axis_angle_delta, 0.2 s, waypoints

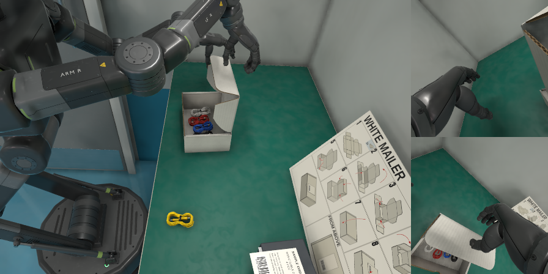R 614 60 1071, -20 1 -98, 98 -7 -21, 51, tips 15 14 124, 21 80 125, 4 80 125, -13 81 122, -28 83 109. L 613 299 943, 30 6 -95, -94 -17 -31, 92, tips 15 7 124, 21 -100 125, 4 -100 125, -13 -100 122, -28 -100 105. Base. Camera 396 -690 1533, 12 69 -71, 99 -13 4

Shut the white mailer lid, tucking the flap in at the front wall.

right position: -0.2 -0.1 0.1; gripper: 5.2; thumb: 0.0 0.0 0.0; index: 0.0 0.0 0.0; ring: 0.0 0.0 0.0; little: 0.0 0.0 0.0
left position: -0.2 -0.1 0.0; gripper: 9.2; index: 0.0 0.1 0.0; middle: 0.0 -0.1 0.0; ring: 0.0 0.0 0.0; little: 0.1 0.0 0.0
base: 0.0 0.0 0.0
